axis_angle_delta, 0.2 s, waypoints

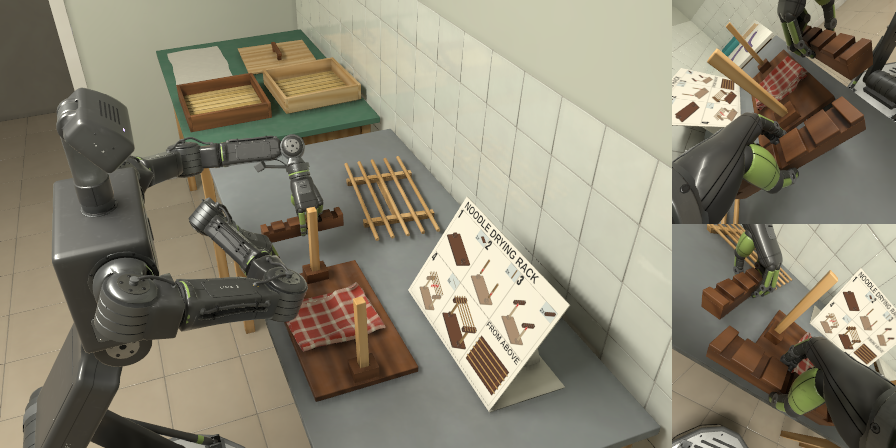R 331 146 116, 0 0 -100, 100 2 0, 34, tips 16 21 124, 23 69 126, 7 69 125, -10 43 56, -22 41 51. L 499 308 95, 1 0 -100, 0 100 0, 34, tips 15 -21 124, 24 -69 126, 7 -70 125, -10 -41 57, -21 -40 52. Base. Camera 139 -1128 1166, 24 77 -59, 95 -32 -3

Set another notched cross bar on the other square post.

right position: 0.1 -0.1 0.0; rotation: -0.98 -0.17 -0.10 0.5; gripper: 1.9; thumb: 0.1 1.2 -0.2; index: -0.1 -0.5 -0.1; middle: -0.1 -0.7 -0.2; ring: 0.0 -0.1 0.1; little: 0.1 -0.2 0.1
left position: 0.0 0.0 1.2; rotation: -0.98 0.19 0.03 0.4; gripper: 2.0; thumb: 0.1 -1.1 -0.2; index: -0.1 0.6 -0.1; middle: 0.0 0.5 -0.1; ring: 0.0 -0.1 -0.1; little: 0.0 0.0 0.0
base: 0.0 0.0 0.0
